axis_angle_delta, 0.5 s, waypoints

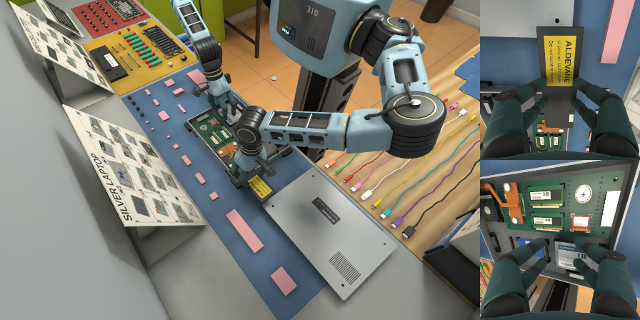R 352 -87 69, 1 31 -95, -3 -95 -31, 41, tips 19 -29 131, 19 29 132, -19 29 131, -19 -29 131. L 451 174 78, 1 0 -100, 100 -1 1, 37, tips 19 26 131, 19 -27 131, -19 -27 131, -19 26 131. Base. Camera 703 467 750, -33 -44 -84, -78 62 -2

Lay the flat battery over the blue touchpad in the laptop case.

right position: 0.0 0.0 0.0; rotation: -0.31 -0.79 -0.53 0.3; gripper: 4.2; thumb: 0.0 0.0 0.1; index: 0.0 0.0 0.0; middle: 0.0 0.0 -0.1; ring: 0.0 0.0 -0.1
left position: -11.2 -10.8 -1.0; rotation: -0.59 0.59 0.56 0.9; gripper: 2.3; thumb: 0.0 -3.3 -1.5; index: 0.0 4.6 -2.6; middle: 0.0 4.7 -2.7; ring: 0.0 -4.6 -2.7
base: 0.0 0.0 0.0
